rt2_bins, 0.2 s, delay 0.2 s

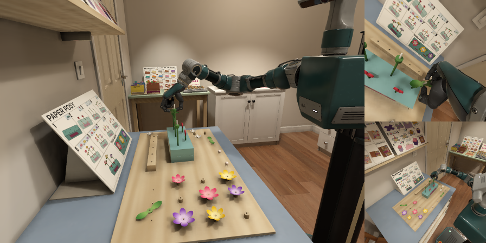R 602 -195 148, -3 0 -100, 98 21 -3, 10, tips 17 29 106, 17 65 108, 6 43 72, -10 40 64, -22 39 58. Base. Camera 490 691 404, 7 -94 -32, -100 -7 -3

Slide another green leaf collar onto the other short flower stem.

0 128 128 134 128 128 128 230 128 128 128 128 128 128 128 128 128 128 128 128 128 128 129 128 128 128
